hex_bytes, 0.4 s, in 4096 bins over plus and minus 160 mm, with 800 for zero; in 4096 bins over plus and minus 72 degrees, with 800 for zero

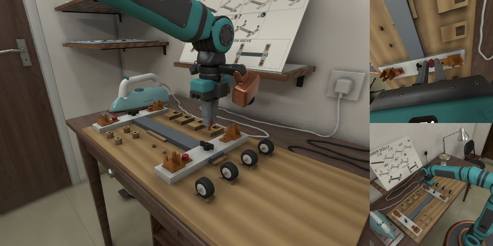R 65 226 565, -1 100 0, 74 1 67, 16. Camera 1084, -1 38 93, 100 2 0

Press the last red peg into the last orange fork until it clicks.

72B8B78D3800800800FFF
